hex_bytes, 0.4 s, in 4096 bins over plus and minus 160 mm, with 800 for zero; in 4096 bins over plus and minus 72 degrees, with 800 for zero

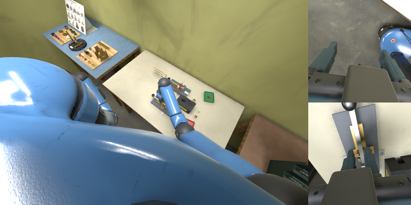R 63 763 393, 0 100 0, 65 0 76, 23. L -451 733 412, 0 100 0, 93 0 -37, 94. Base. Camera 855, 0 90 43, 100 0 0

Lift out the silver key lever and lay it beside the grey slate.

8127FE99A8028017EBC17800800800800800800000800800800
